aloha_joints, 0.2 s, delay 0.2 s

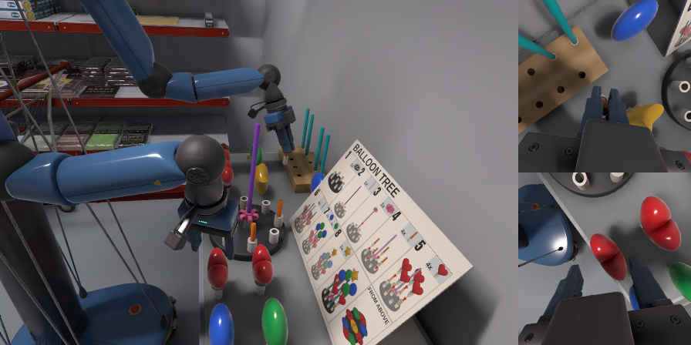R joints -7 11 94 11 -103 -76, 503 -123 160, 2 19 -98, 100 -8 0, 63. L joints 20 19 80 18 -81 -46, 606 340 158, 38 -18 -91, -44 -90 -1, 11. Torso joints 837. Base. Camera 644 -562 622, -12 84 -53, 98 17 6
[0.357, 0.323, 1.400, 0.310, -1.413, -0.810, 0.11, -0.120, 0.194, 1.639, 0.189, -1.790, -1.326, 0.67, 0.837, 0.000, 0.000, 0.000]

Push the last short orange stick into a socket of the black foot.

[0.230, 0.201, 1.618, 0.366, -1.568, -0.949, 0.00, -0.154, 0.444, 1.257, 0.176, -1.704, -1.588, 0.67, 0.837, 0.000, 0.000, 0.000]
